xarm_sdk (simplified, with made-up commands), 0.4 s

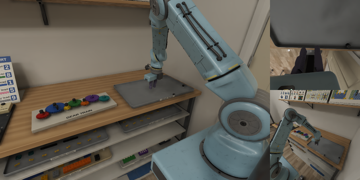R 560 -56 94, 8 2 -100, 24 -97 0, 24. Camera -67 413 455, 78 -42 -45, -47 -88 1
arm.set_servo_cartesian([559.8, -55.5, 93.8, 179.9, -4.6, 14.1])
arm.set_gripper_position(283)

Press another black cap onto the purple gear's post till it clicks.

arm.set_servo_cartesian([534.7, -166.1, 92.3, 179.9, -5.5, 3.1])
